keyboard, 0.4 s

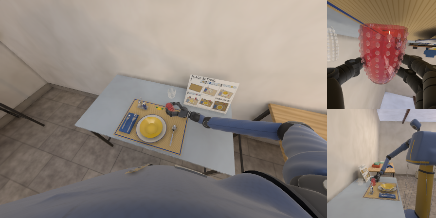R 54 824 589, -83 17 53, -53 1 -85, 65, tips 0 -45 177, 15 44 178, -15 39 178. Base. Head 4 55. Camera 911, 0 82 57, 100 0 0

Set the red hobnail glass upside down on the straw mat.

> d7 f2 s4 x15
